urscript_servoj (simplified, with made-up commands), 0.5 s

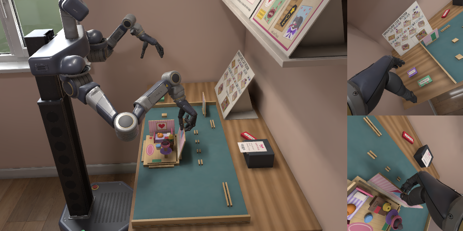R joints 36 68 -70 90 43 -102 34, 524 -216 938, -29 -26 -92, 96 -4 -29, 0, tips 15 38 124, 24 53 126, 6 54 125, -10 43 56, -22 42 51. L joints 91 77 -49 119 83 -98 19, 367 368 1090, 0 0 -100, -100 0 0, 96, tips 15 12 123, 21 -106 124, 4 -106 125, -13 -107 122, -28 -104 102. Torso joints 560. Base. Camera 479 -1437 1697, 0 87 -49, 100 -2 -4
right: servoj([0.6370, 1.1949, -1.2220, 1.5710, 0.7457, -1.7888, 0.5975])
right: rq_move(255)
right: set_thumb([0.015, 0.038, 0.124])
right: set_index([0.024, 0.053, 0.126])
right: set_middle([0.006, 0.054, 0.125])
right: set_ring([-0.010, 0.043, 0.056])
right: set_little([-0.022, 0.042, 0.051])
left: servoj([1.5880, 1.3369, -0.8465, 2.0760, 1.4489, -1.7138, 0.3355])
left: rq_move(0)
left: set_thumb([0.015, 0.012, 0.123])
left: set_index([0.021, -0.106, 0.124])
left: set_middle([0.004, -0.106, 0.125])
left: set_ring([-0.013, -0.107, 0.122])
left: set_little([-0.028, -0.104, 0.102])
set_torso([0.560])
set_base([0.000, 0.000, 0.0000])

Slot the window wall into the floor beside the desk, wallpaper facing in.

right: servoj([0.5891, 1.1941, -1.2173, 1.5744, 0.7513, -1.8342, 0.6405])
right: set_thumb([0.017, 0.055, 0.118])
right: set_index([0.021, 0.044, 0.122])
right: set_middle([0.005, 0.047, 0.121])
right: set_ring([-0.010, 0.044, 0.056])
set_base([0.000, 0.000, -0.0002])
